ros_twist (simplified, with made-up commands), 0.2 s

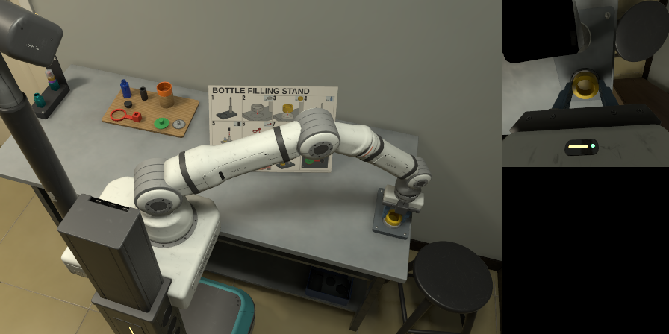R 373 -614 44, 0 0 -100, 2 -100 0, 48. Base. Camera -490 -409 1246, 59 19 -78, 31 -95 1

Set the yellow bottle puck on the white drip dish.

twist: {linear: {x: -0.001, y: 0.000, z: -0.017}, angular: {x: 0.00, y: 0.00, z: 0.00}}
gripper: {position: 0.042}
cmd_vel: {linear: {x: 0.000, y: 0.000}, angular: {z: 0.00}}
